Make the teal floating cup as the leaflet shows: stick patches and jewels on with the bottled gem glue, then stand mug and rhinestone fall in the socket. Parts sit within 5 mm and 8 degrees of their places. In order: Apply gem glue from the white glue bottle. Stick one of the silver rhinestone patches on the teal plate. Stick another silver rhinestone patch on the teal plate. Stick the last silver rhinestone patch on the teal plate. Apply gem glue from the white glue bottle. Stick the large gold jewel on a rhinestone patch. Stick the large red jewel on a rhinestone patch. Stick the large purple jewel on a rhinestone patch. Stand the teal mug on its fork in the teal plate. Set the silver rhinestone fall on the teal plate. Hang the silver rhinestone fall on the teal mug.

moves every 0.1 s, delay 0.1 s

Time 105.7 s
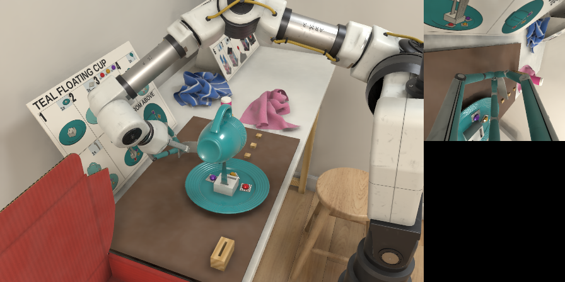C534 R476658473534567566570435530000t500494699i504502699m493504700e515562470

R501508498
R502504499501500500500
Rt500506497i491496495m512493494
Rt500498499i501501498m502499497
Rt500492501i508505500m495502499
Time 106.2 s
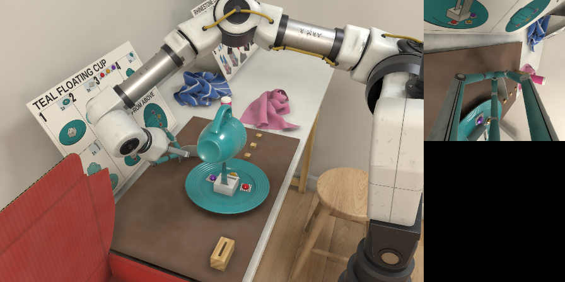C534 R476661473535565567569433528000t500494698i504502699m493505700e513566468

Rt500492501i509506501m494503500
Rt500493501i508506502
Rt500498500i503502501
Rm500501500
Ri499499500m501500500
hold
Rm500499500
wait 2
R499489496
R498479492
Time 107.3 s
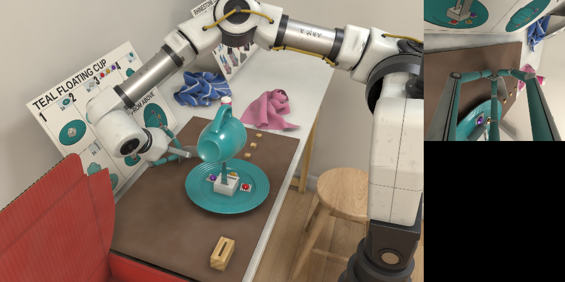C534 R476661473535565567569433528017t500485699i513507700m487507699e513566468

R498470490
R498464490
R499453493
R500441496
R501429498
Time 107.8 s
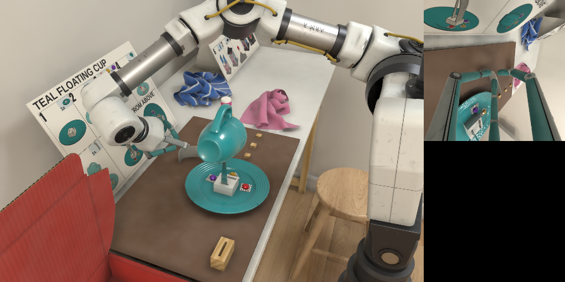C534 R475650471535565567569434528017t500485699i513507700m487507699e515560467

R501423499e516459498
R501421499
R501423499
R501435498e514470491
R501450499e510477489
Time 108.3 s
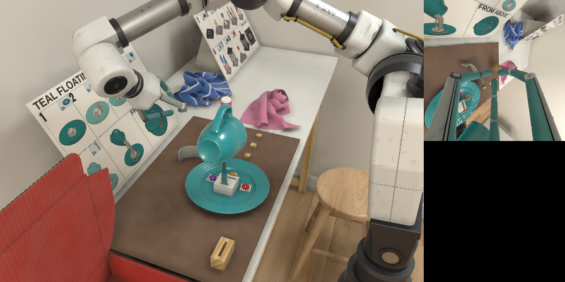C534 R475620470535565567569434528017t500485699i513507700m487507699e522543467

R501469499e507485490
R501483498e502494494
hold
hold
hold
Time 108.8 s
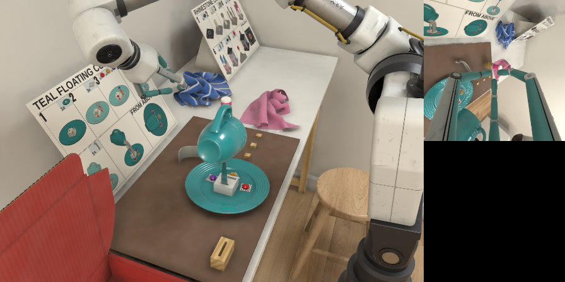C534 R475607470535565567569434528017t500485699i513507700m487507699e525536464

hold
B497498500
B488493500
B475485500
B463477500
R505498503 B455472500
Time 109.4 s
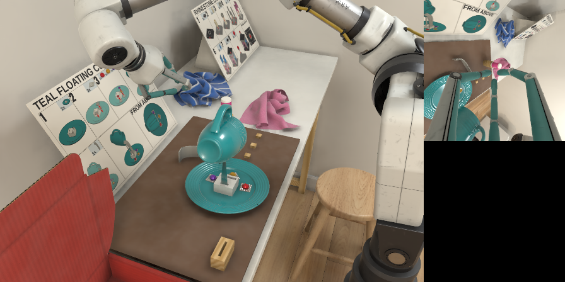C534 R480607470536564568569433528017t500485699i513507700m487507699e531536465

B451471500
B452472500
B457475500
B466481500
B479488500
